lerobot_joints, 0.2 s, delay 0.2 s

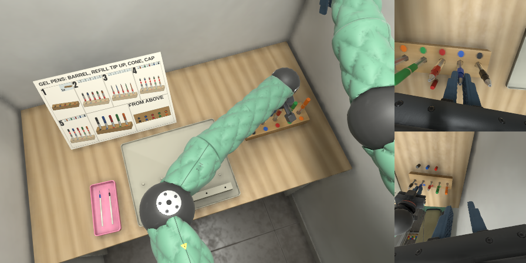R joints 108 -13 115 46 51 101 -46, 993 -385 413, -30 -8 -95, 28 -96 0, 30. L joints 88 5 -101 72 91 -78 -126, 849 -185 124, 0 0 -100, 22 97 0, 11. Torso joints 719. Base. Camera 534 220 1068, 34 -14 -93, -38 -92 0
{"right_j1.pos": 108.3, "right_j2.pos": -12.8, "right_j3.pos": 114.9, "right_j4.pos": 45.8, "right_j5.pos": 50.7, "right_j6.pos": 100.6, "right_j7.pos": -45.9, "right_grip.pos": 27, "left_j1.pos": 87.7, "left_j2.pos": 5.0, "left_j3.pos": -101.0, "left_j4.pos": 72.1, "left_j5.pos": 90.5, "left_j6.pos": -78.4, "left_j7.pos": -125.6, "left_grip.pos": 10, "t1.pos": 719.5, "forward.pos": 0.0, "left.pos": 0.0, "turn_left.pos": 0.0}

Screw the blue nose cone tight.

{"right_j1.pos": 108.2, "right_j2.pos": -12.9, "right_j3.pos": 115.0, "right_j4.pos": 46.0, "right_j5.pos": 50.7, "right_j6.pos": 100.3, "right_j7.pos": -45.9, "right_grip.pos": 27, "left_j1.pos": 87.4, "left_j2.pos": 5.0, "left_j3.pos": -100.8, "left_j4.pos": 72.2, "left_j5.pos": 90.1, "left_j6.pos": -78.5, "left_j7.pos": -153.8, "left_grip.pos": 7, "t1.pos": 723.0, "forward.pos": 0.0, "left.pos": 0.0, "turn_left.pos": 0.0}
